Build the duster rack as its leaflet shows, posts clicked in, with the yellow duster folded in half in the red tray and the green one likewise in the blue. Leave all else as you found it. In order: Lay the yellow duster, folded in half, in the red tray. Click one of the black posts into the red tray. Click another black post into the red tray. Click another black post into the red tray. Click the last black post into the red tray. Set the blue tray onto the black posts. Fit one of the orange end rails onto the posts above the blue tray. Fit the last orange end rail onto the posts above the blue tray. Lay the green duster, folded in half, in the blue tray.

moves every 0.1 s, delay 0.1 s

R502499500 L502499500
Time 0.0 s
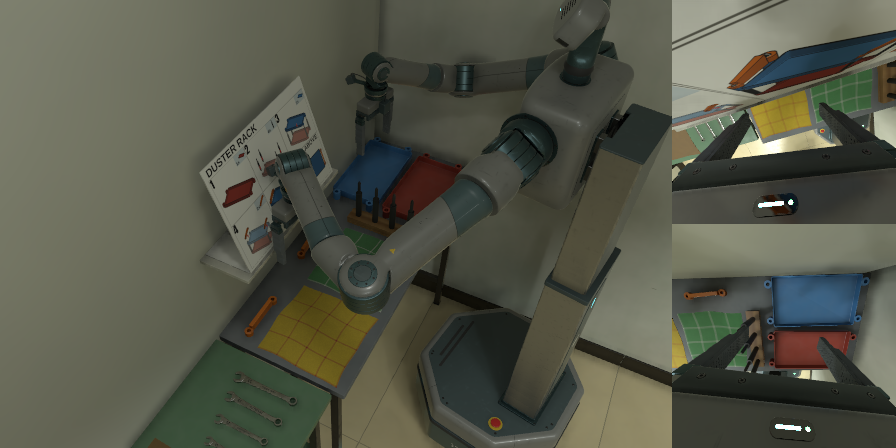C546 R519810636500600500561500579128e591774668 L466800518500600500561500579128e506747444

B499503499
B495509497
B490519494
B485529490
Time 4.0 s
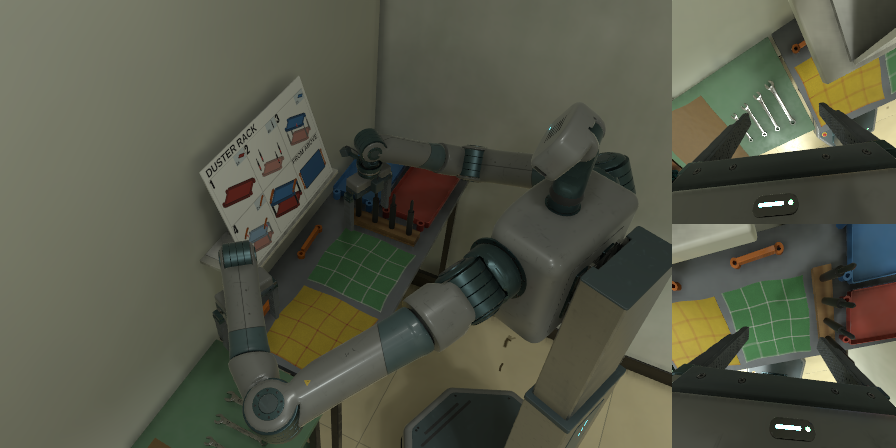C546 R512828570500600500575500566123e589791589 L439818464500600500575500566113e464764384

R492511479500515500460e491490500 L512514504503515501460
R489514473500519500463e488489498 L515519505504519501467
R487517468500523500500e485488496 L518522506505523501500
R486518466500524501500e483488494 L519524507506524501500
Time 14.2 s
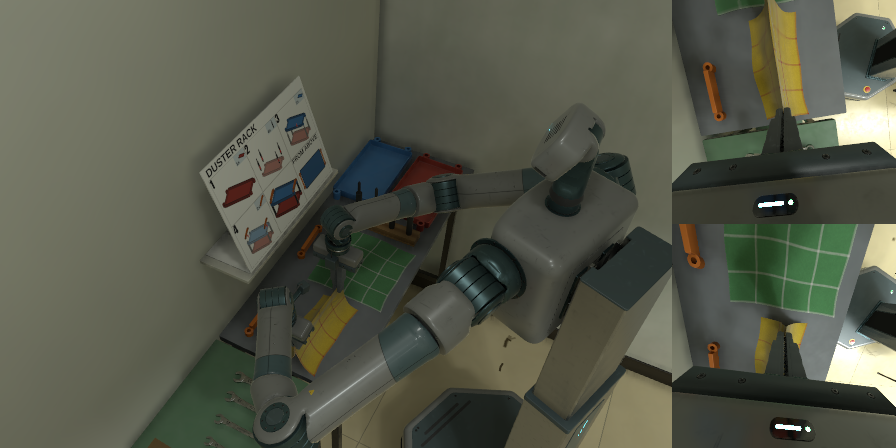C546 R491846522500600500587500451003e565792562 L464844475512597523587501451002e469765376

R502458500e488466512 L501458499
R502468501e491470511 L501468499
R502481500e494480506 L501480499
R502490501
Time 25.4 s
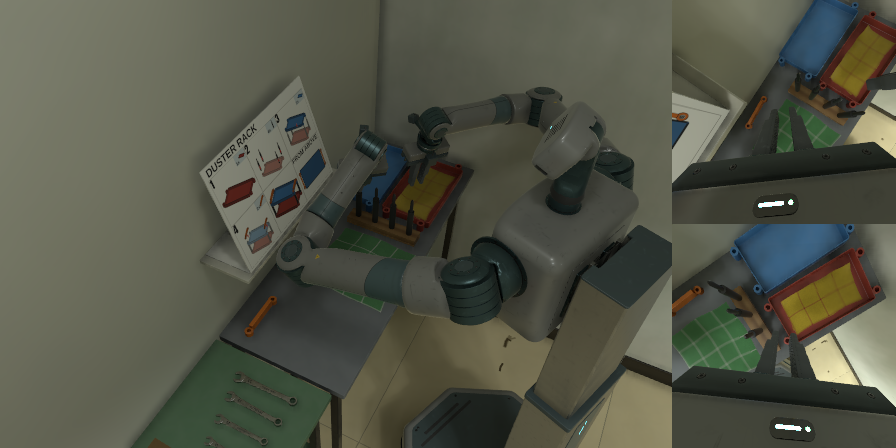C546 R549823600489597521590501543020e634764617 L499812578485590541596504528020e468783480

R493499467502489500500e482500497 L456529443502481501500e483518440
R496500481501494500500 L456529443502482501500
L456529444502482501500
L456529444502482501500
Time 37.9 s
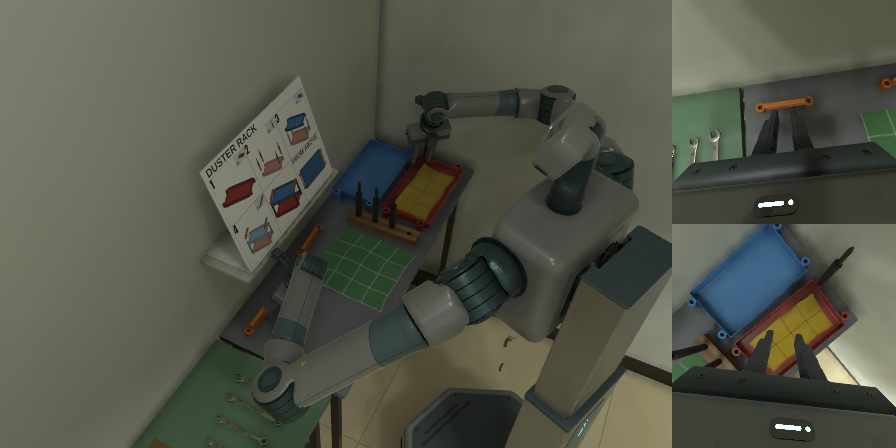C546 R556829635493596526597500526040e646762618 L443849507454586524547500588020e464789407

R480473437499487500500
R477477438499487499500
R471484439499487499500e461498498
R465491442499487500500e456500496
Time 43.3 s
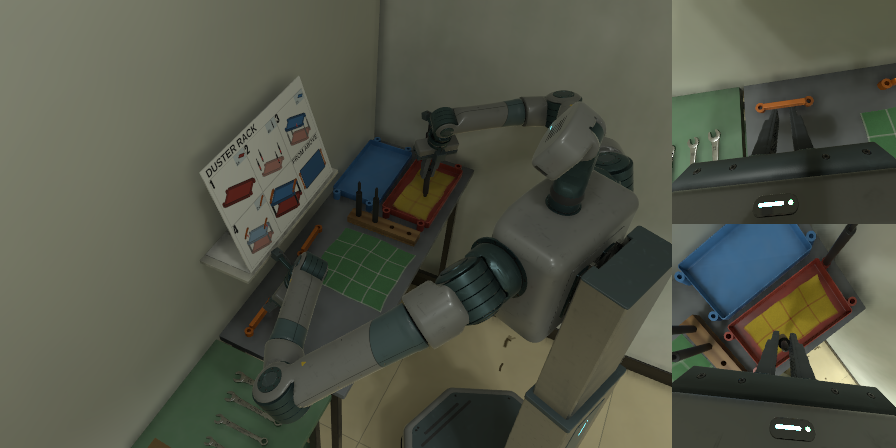C546 R566839635494597525597500523018e657766617 L443849507454585524547500588020e464789407

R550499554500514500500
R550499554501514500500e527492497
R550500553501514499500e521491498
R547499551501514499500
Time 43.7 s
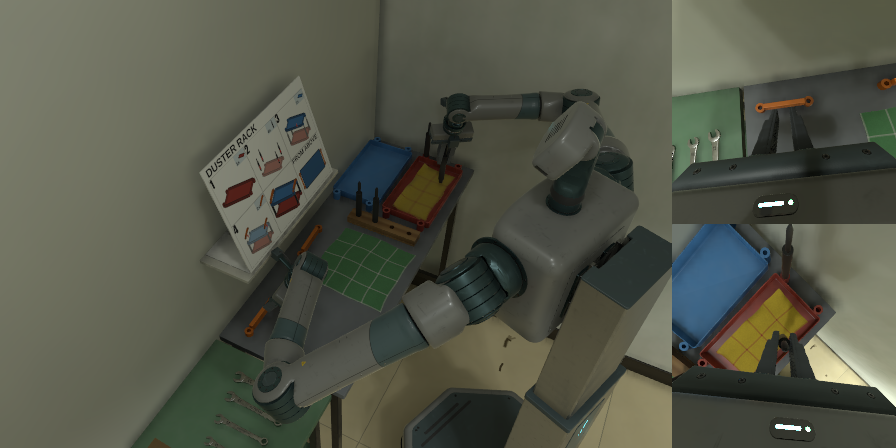C546 R582839652498597525600500508018e667764616 L443849508454585524547500588020e464789407

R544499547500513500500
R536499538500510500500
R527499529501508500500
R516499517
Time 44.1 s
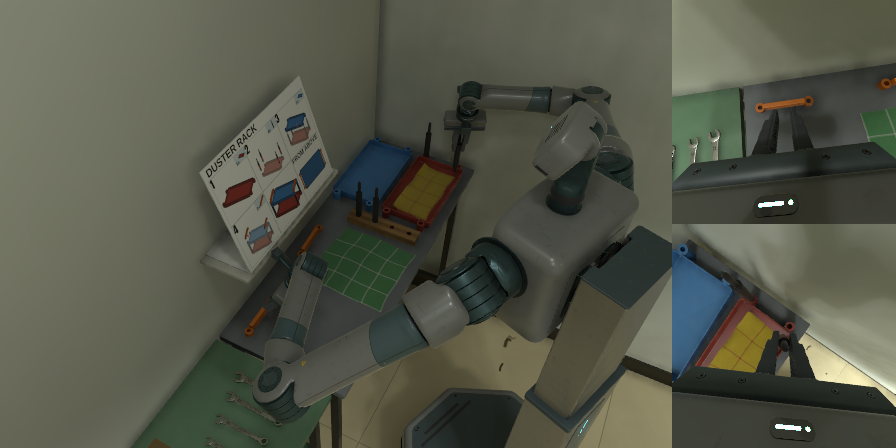C546 R595840667501597525600500495018e671762615 L443849508454585524547500588020e464789407

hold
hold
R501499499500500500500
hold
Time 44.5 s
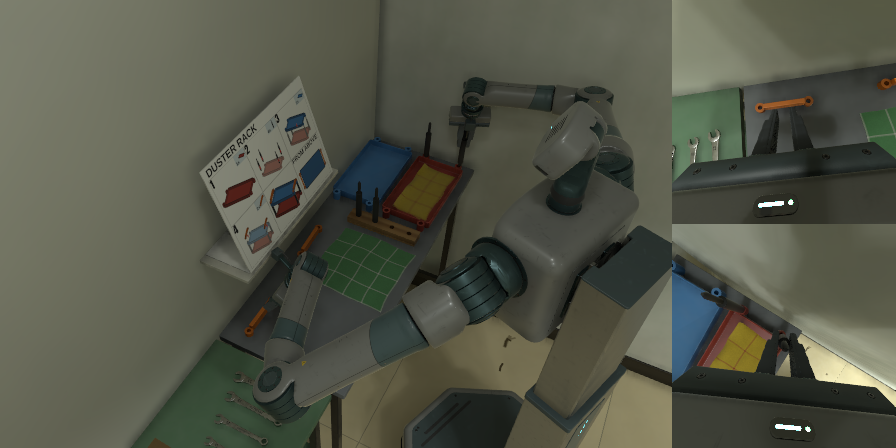C546 R598840670502597526600500492018e672762615 L443849508454585524547500588020e464789407

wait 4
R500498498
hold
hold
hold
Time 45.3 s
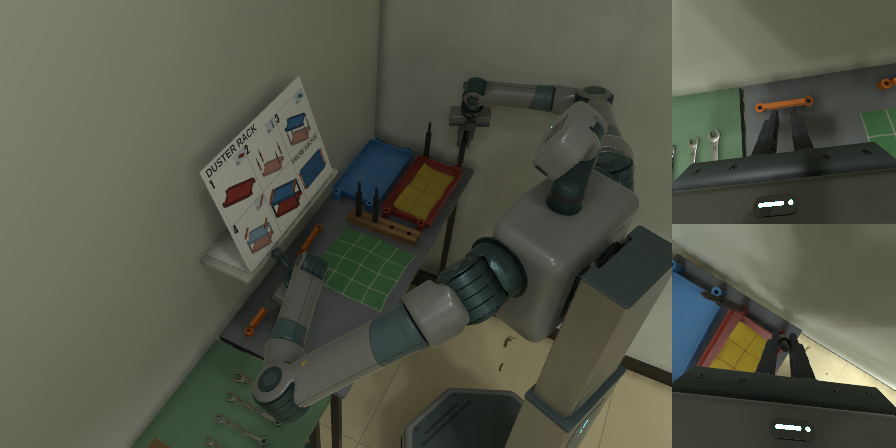C546 R598840670502597526600500492018e672762615 L443849508454585524547500588020e464789407

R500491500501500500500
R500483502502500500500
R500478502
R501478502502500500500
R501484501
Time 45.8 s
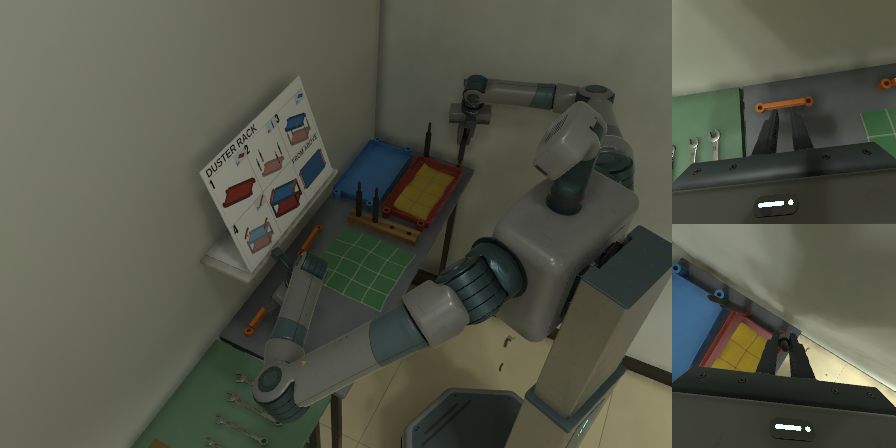C546 R598835671502596527600500492018e673760615 L443849508454585524547500588020e464789407

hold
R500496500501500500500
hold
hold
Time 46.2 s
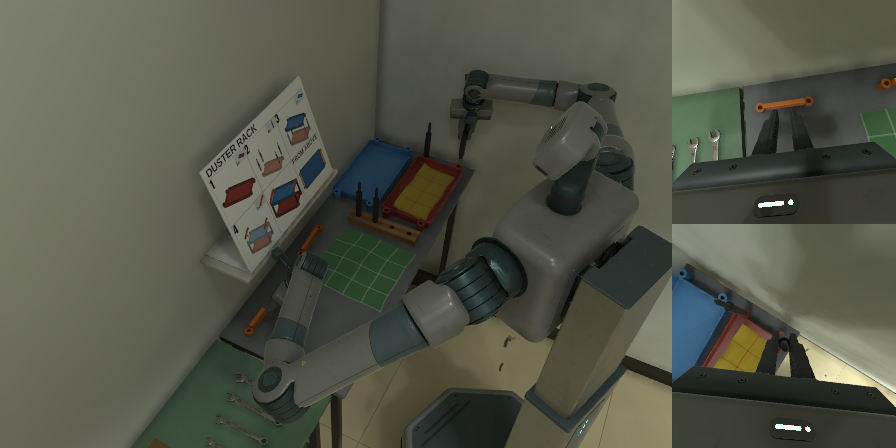C546 R598832671502596528600500492018e673760615 L443849508454585524547500588020e464789407

hold
R499506499
R498512499
R498517499
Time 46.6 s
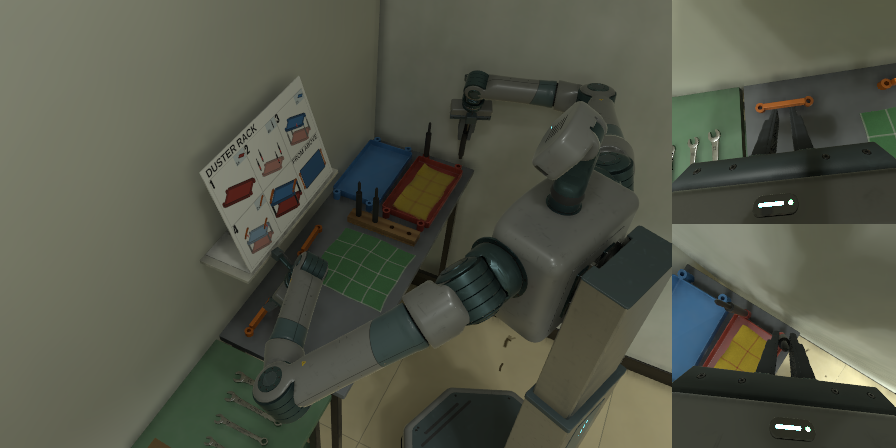C546 R597834671502596528600500492018e672760615 L443849508454585524547500588020e464789407

R499516499
R500511499
hold
hold
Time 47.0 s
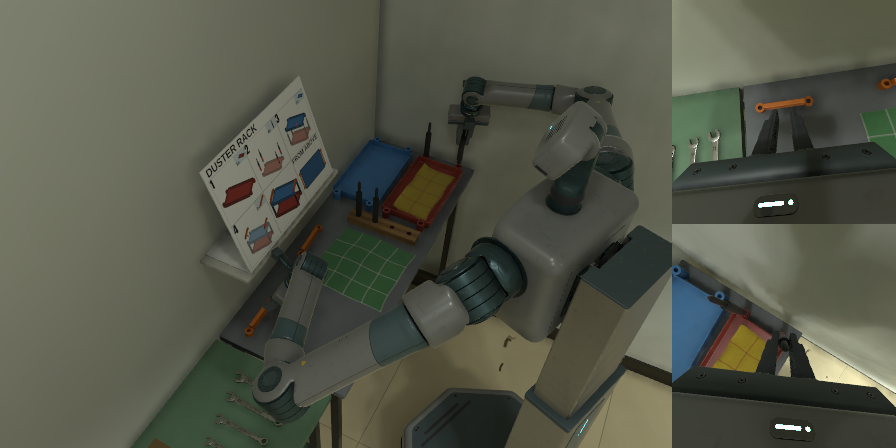C546 R597838671502596528600500492018e672762615 L443849508454585524547500588020e464789407

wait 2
R500500500
R500503500
R501507500
R501511499e495502501
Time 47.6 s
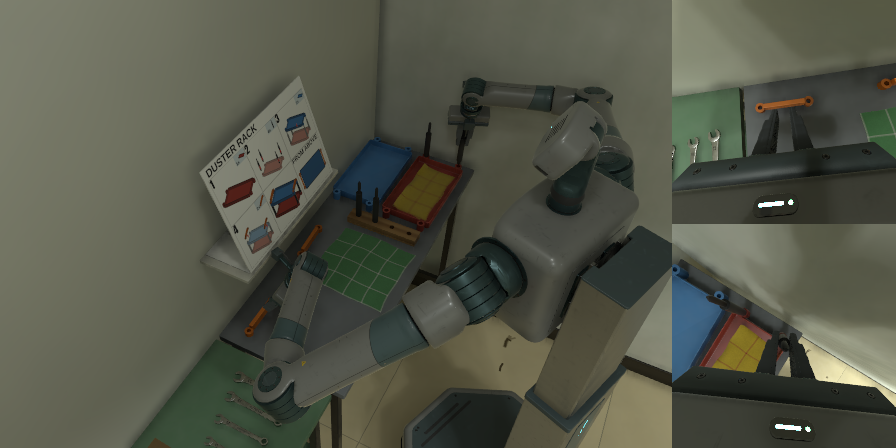C546 R597839671502596528600500492018e671763615 L443849508454585524547500588020e464789407

R501515499
R500516499
R501517500
R500518500
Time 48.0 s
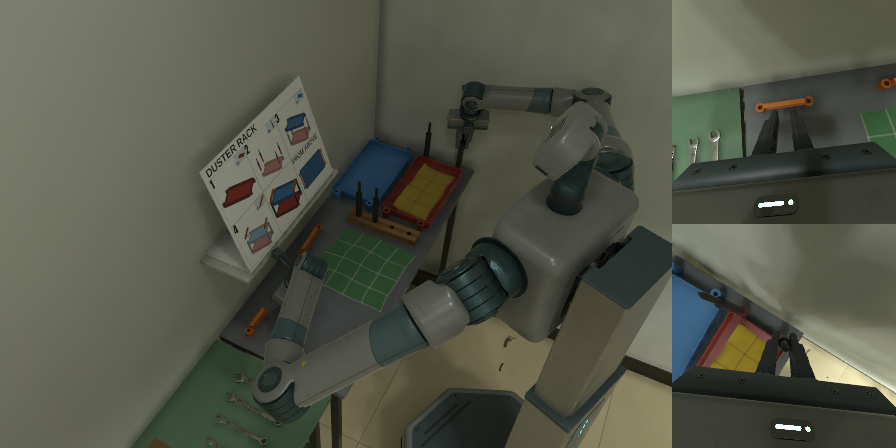C546 R597844671502596528600500492018e671764615 L443849507454585524547500588020e464789407

R501516500
R501517500
R501518500
R501517501
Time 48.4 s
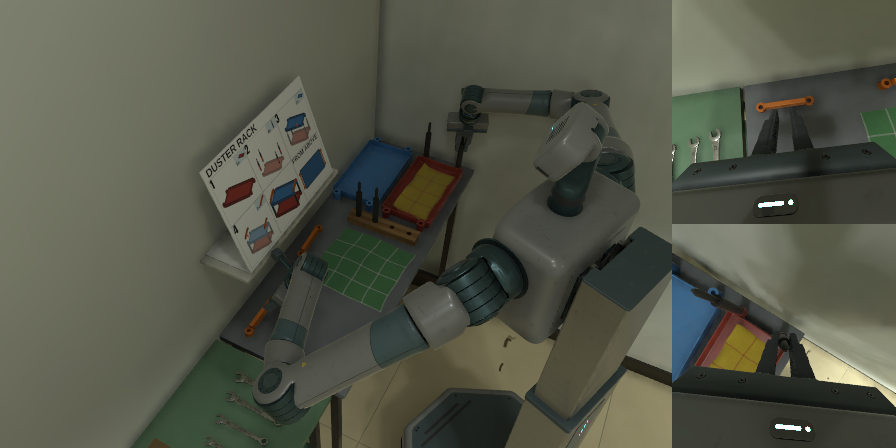C546 R597845671503596529600500492018e670765615 L443849507454585524547500588020e464789407

R501511501
R501505500
R501500500
R501496500
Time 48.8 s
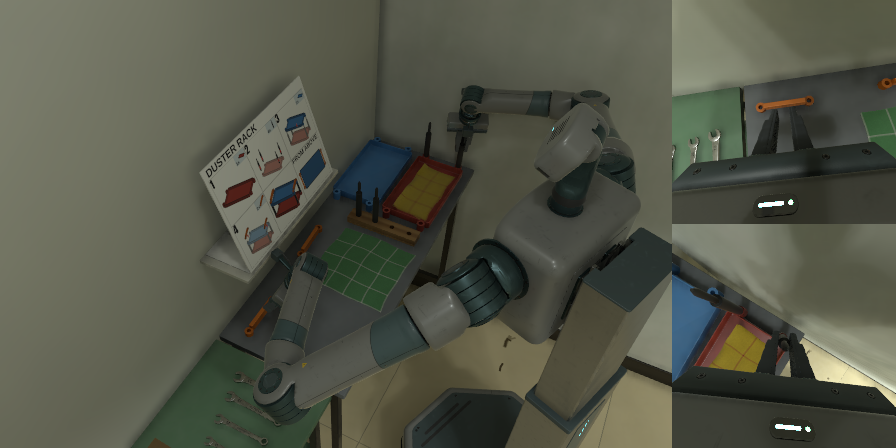C546 R597845671503596529600500492018e670765615 L443850507454585524547500588020e464789407

R501495500
hold
hold
hold
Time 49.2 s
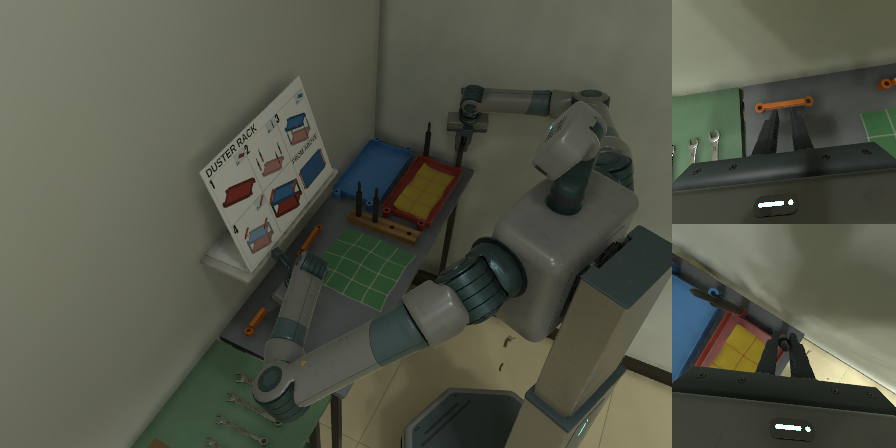C546 R597845672503596529600500492018e670764615 L443849508454586524547500589020e464789407

hold
hold
hold
R500501499
R500503499
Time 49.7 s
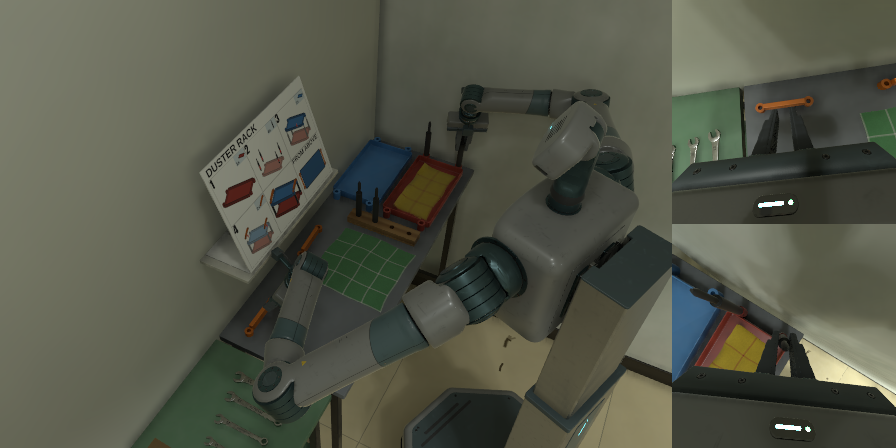C546 R597845672503596529600499492018e670764615 L443849508454585524547500588020e464789407

hold
R500502498
hold
hold
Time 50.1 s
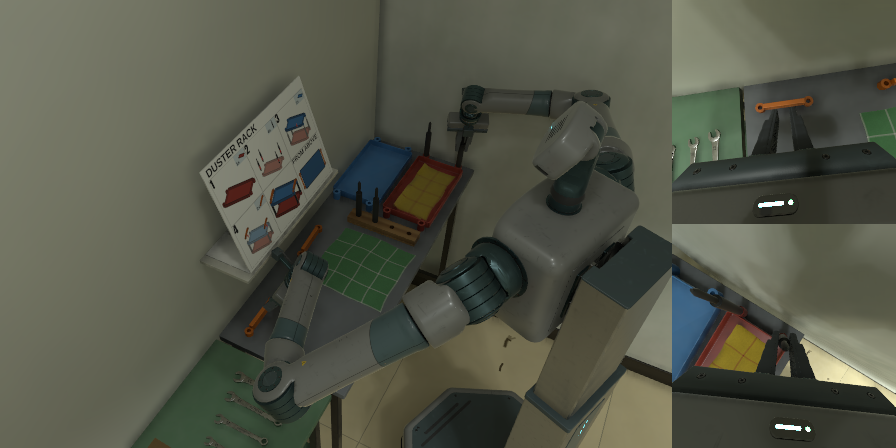C546 R597845672502596529600500492018e671765615 L443849508454585524547500588020e464789407

R500501498500500500521
hold
hold
hold
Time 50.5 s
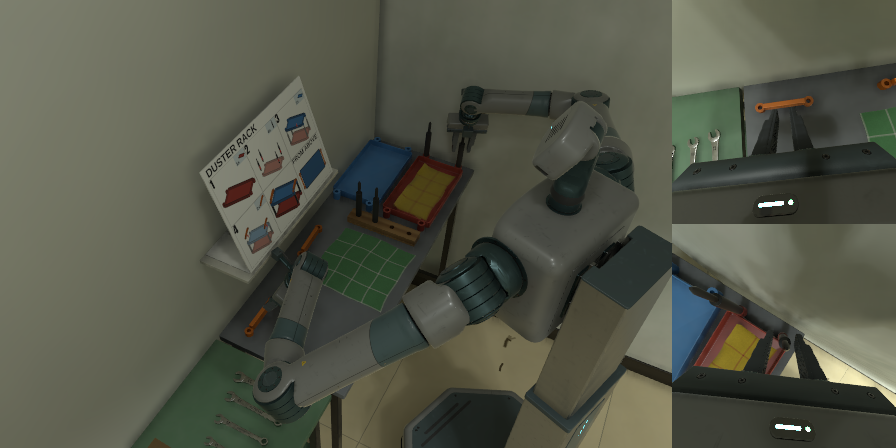C546 R597846671502596529600500492039e670765615 L443849508454586524547500588020e464789407

R500495495500499500500
R499490487500498500500
R496481475499496500500
R492473463499493500500
R488467454499491500500e510487500
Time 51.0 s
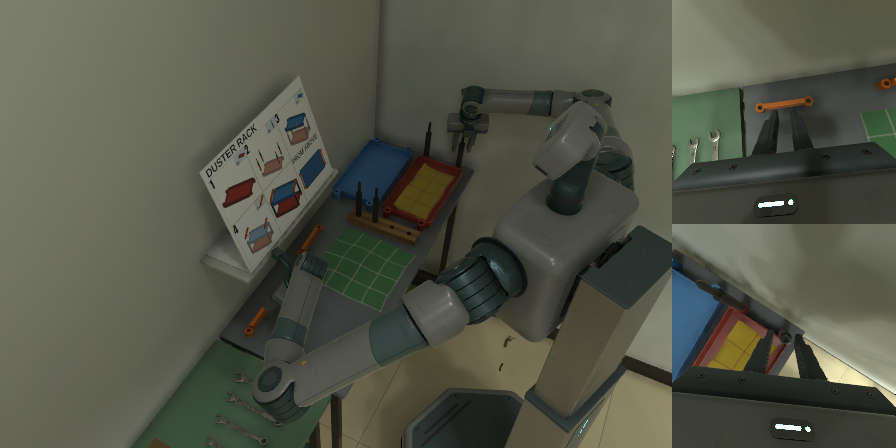C546 R596843667502596528600500495039e673763615 L443849508454585524547500588020e464789407

R484465448499490500500e506487501
R478465445499489500500e498488503
R474466444499489500500e491491504
R469468444499489500500e483492506
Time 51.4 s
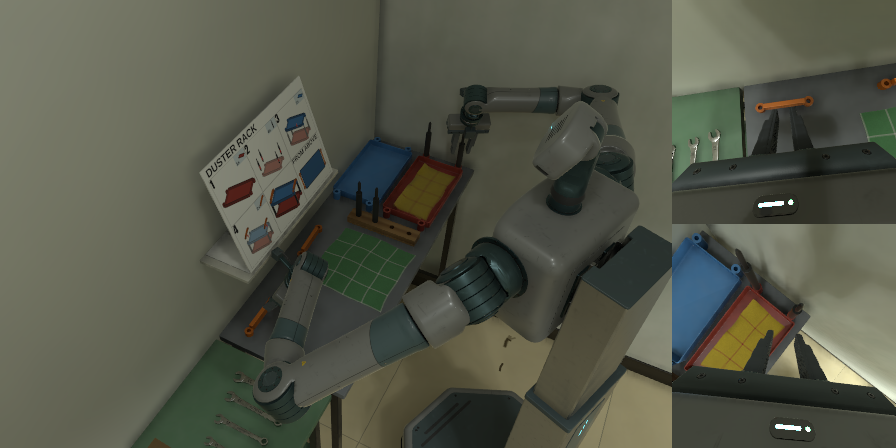C546 R591832651498596528600500506039e675759615 L443849507454585524547500588020e464789407

R464471445499489500500
R460474447499489499500
R456477449499488499500
R453480451499489500500
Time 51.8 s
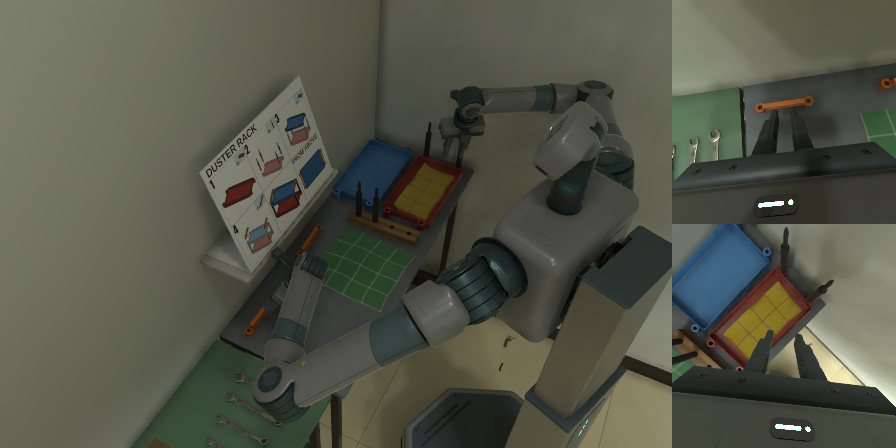C546 R579823634495596527598500518039e666758617 L443849508454585524547500588020e464789407

R450482452499489500500
R448485454499489500500e443501505
R445487456500489500500e439500503
R443491460500488500500e439499501
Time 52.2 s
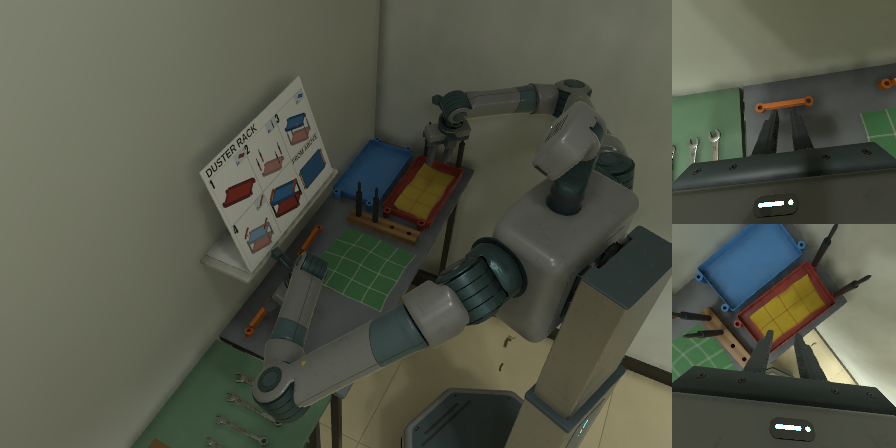C546 R563818619492596526596500530039e649758619 L443849508454585524547500588020e464789407

R440495464499488500500
R437501470499488500500
R435505475499489500500
R436510481500489501500
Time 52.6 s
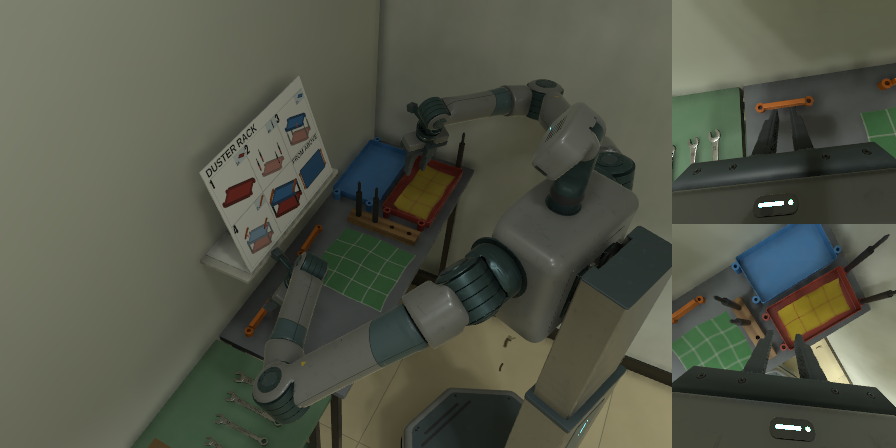C546 R544817608490597524591499542039e629759618 L443849507454585524547500588020e464789407

R440513487500490501500
R449514492500491501500
R460513496500493501500
R473509498500495501500
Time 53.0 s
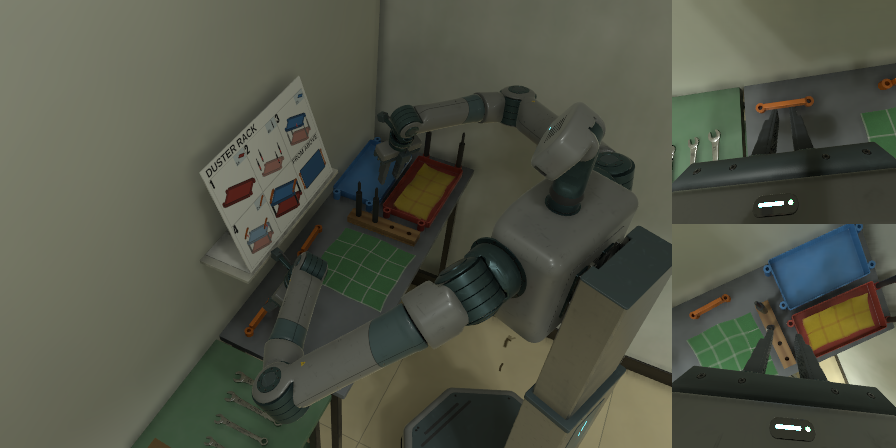C546 R525821604488597522586499551039e614762614 L443849507454586524547500588020e464789407

hold
hold
hold
hold
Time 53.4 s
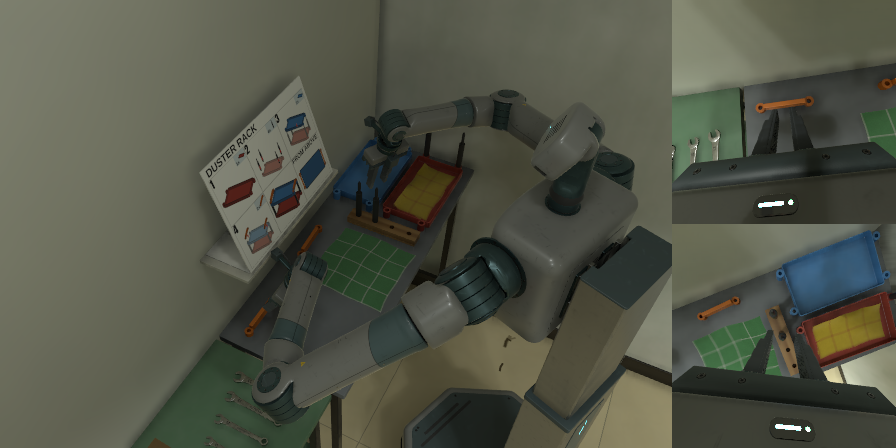C546 R520823604486597522584500554039e611762612 L443849507454585524547500588020e464789407

hold
hold
hold
R502499501
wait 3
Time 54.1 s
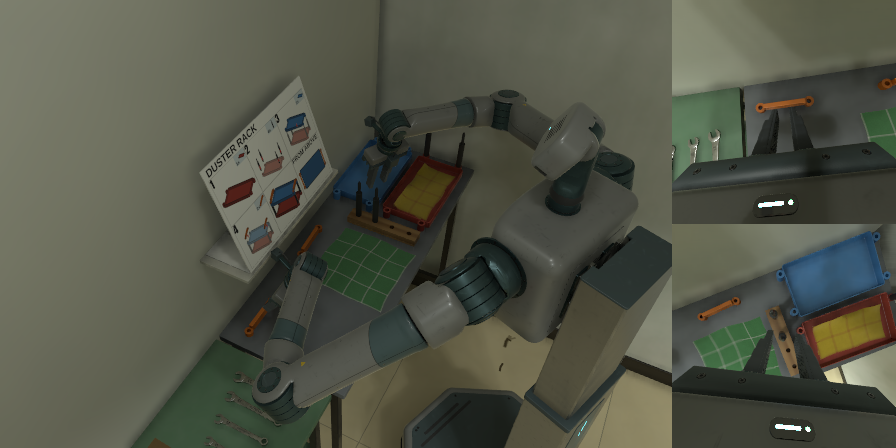C546 R520823604486597522584500554039e611763612 L443849507454586524547500588020e464789407

hold
R502511500e500504499
R502525500e499511497
R503544500e501521495
R502557499e500530492
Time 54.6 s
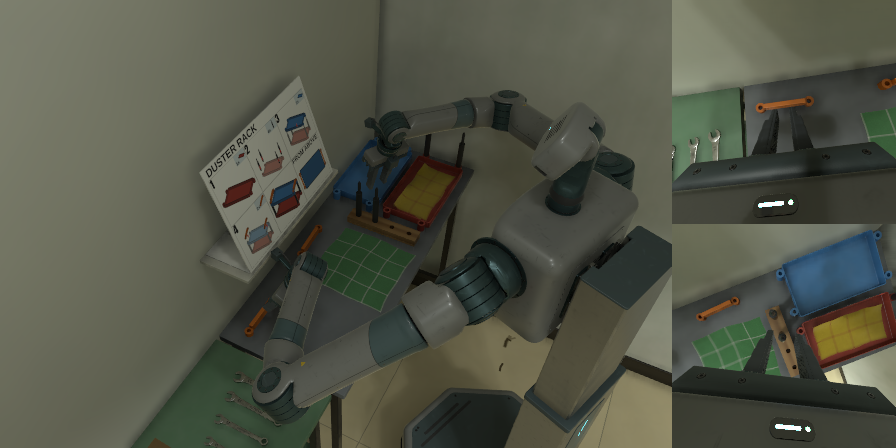C546 R520827604486597522584500554039e611765612 L443849507454585524547500588020e464789407

R502561499e501533491
R502558499e500531490
R501547499
R501537500
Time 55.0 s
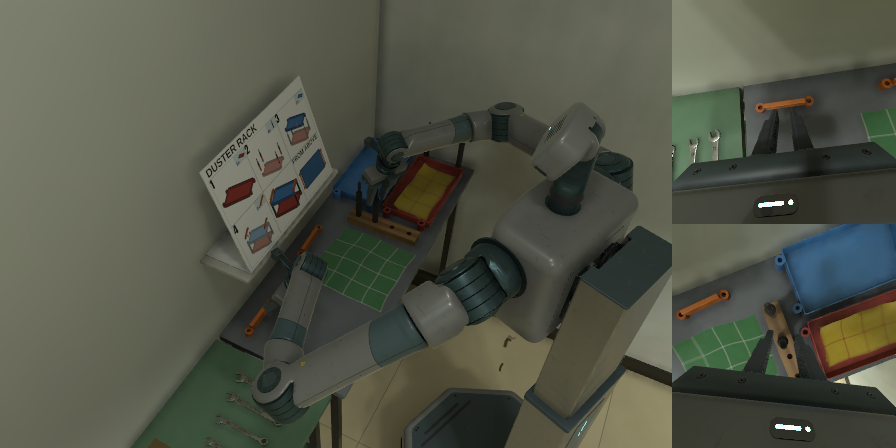C546 R520846604486597522584500554039e612775609 L443849507454586524547500588020e464789407

R501523500
hold
hold
hold
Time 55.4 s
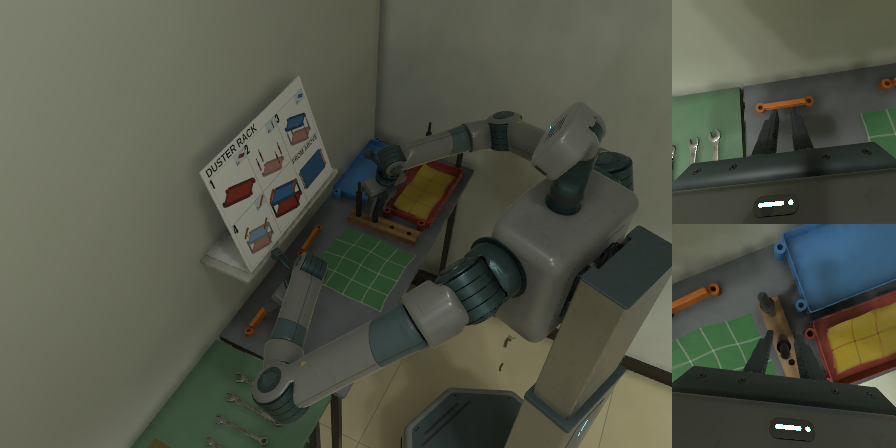C546 R520854604486597522584500554039e612778608 L443849507454586524547500588020e464789407

R502499500
hold
R502499500500500500461
hold
hold
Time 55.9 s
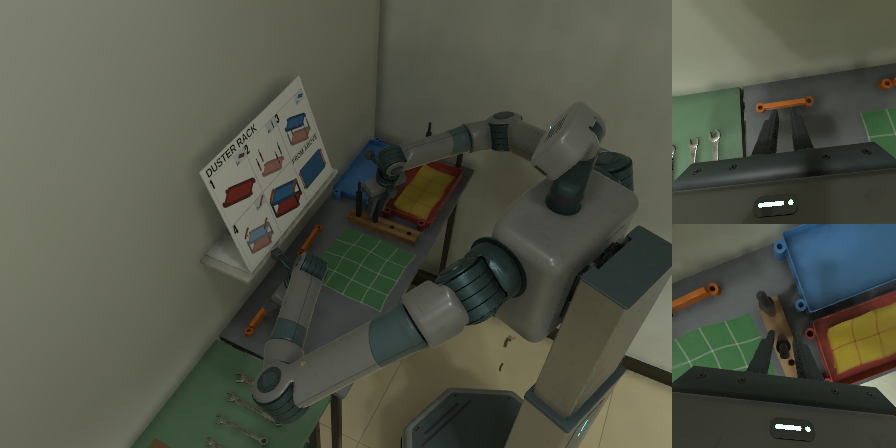C546 R520854604486597522584500554019e612778608 L443849507454586524547500588020e464789407

hold
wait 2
R501488500
R502476500
R505460504500502500500
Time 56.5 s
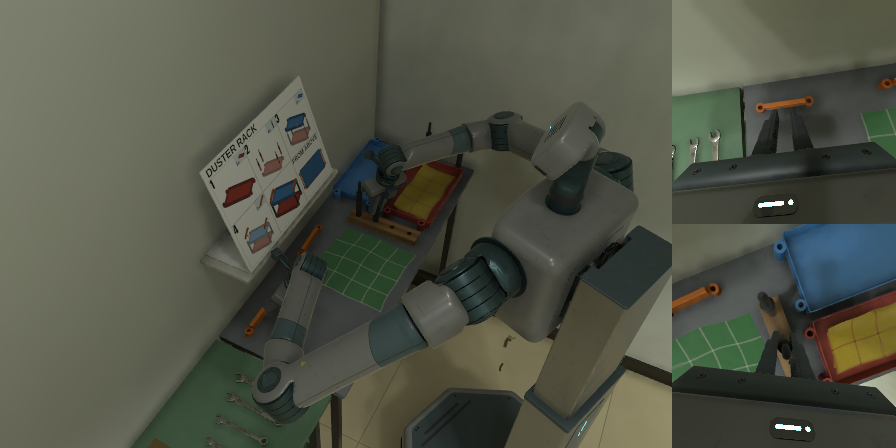C546 R520851604486597522584500554019e612777609 L443849507454586524547500588020e464789407

R511454510500506500500
R520464520500511500500e513480511
R527479529500516500500
R528493530500516500500
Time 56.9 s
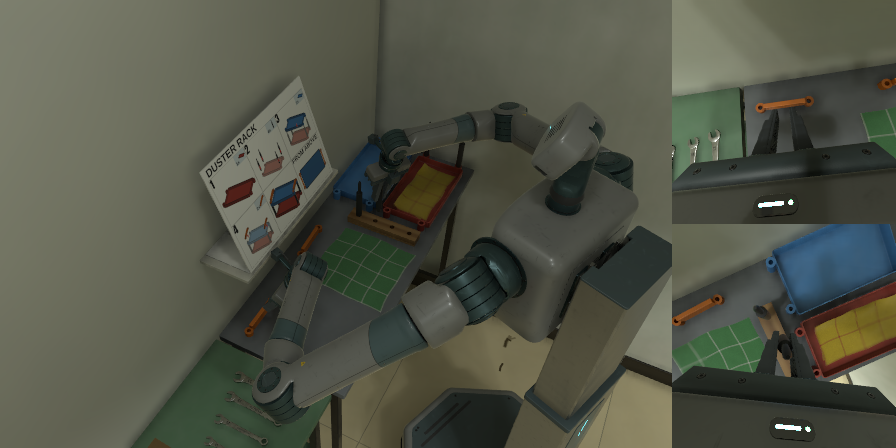C546 R525840609488597523589500546019e616771612 L443849507454586524547500588020e464789407

R523498525500514500500
R515499515
R509499507
hold
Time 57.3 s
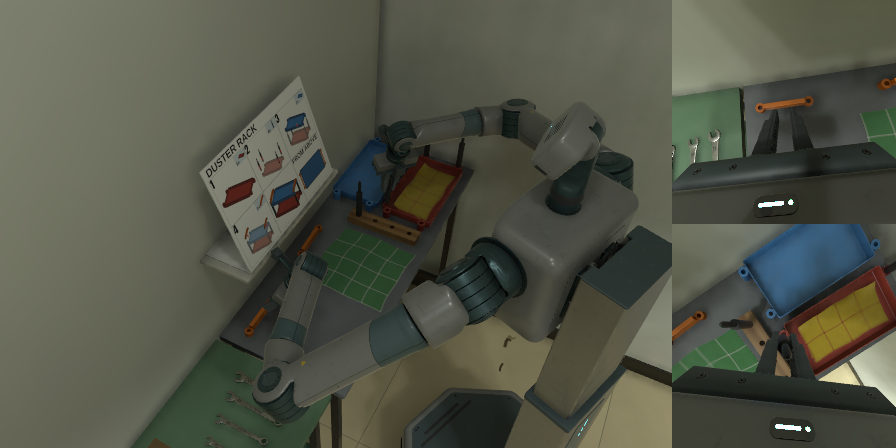C546 R530840615491597524594500535019e620770613 L443849507454585524547500588020e464789407

hold
R501499500
hold
R501500500
R500507500
R500514501
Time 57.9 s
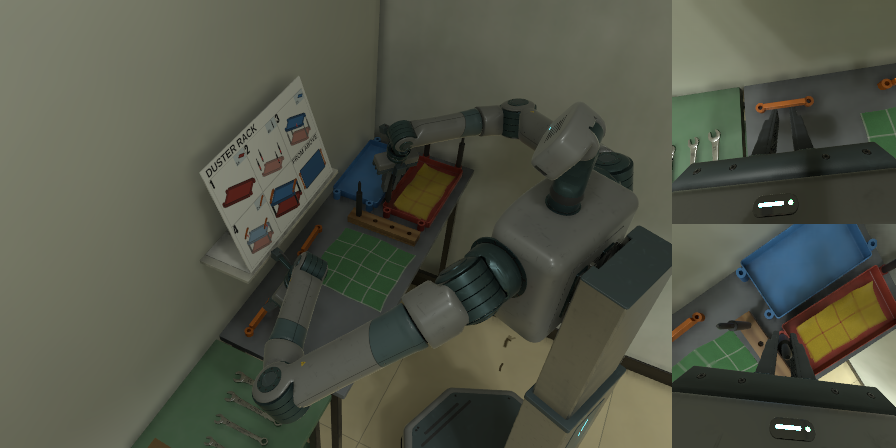C546 R530840616491597524594500535019e620771613 L443849507454585524547500588020e464789407

R500519501
R501521501
R501520500
R501518500
